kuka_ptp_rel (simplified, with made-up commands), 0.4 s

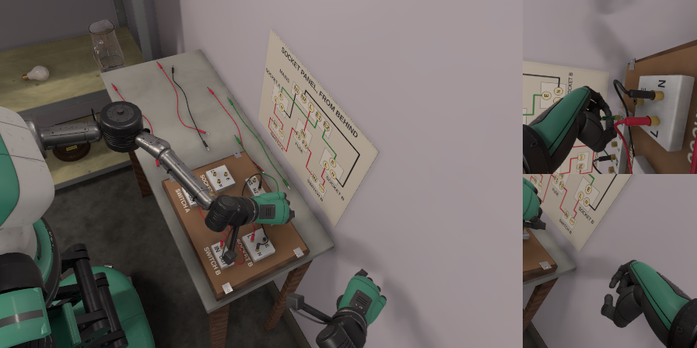R joints 111 71 -94 81 112 -39 -24, 672 -379 116, 29 14 -95, 86 40 32, 5, tips 18 32 106, 18 61 107, 6 44 74, -10 40 66, -22 40 60. L joints 99 -1 -89 74 27 -78 36, 651 -107 66, 47 45 -76, -80 58 -15, 0, tips 17 -38 106, 19 -55 108, 6 -45 63, -10 -43 56, -22 -41 51. Torso joints 151. Base. Camera 313 -462 900, 35 46 -82, 87 -48 10

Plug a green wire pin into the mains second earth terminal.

R: PTP_REL {A1 0.05, A2 0.12, A3 0.00, A4 0.17, A5 -0.06, A6 0.01, A7 0.08}
R: GRIP(5.1)
L: PTP_REL {A1 0.36, A2 0.00, A3 0.40, A4 0.29, A5 0.27, A6 -0.47, A7 -0.29}
L: GRIP(1.0)
L: SET_thumb({thumb_x -2.1, thumb_y 16.3, thumb_z 6.7})
L: SET_index({index_x -3.1, index_y -18.6, index_z 7.0})
L: SET_middle({middle_x 0.0, middle_y 2.1, middle_z 7.4})
L: SET_ring({ring_x 0.4, ring_y 1.8, ring_z 8.9})
L: SET_little({little_x 0.4, little_y 1.2, little_z 4.9})
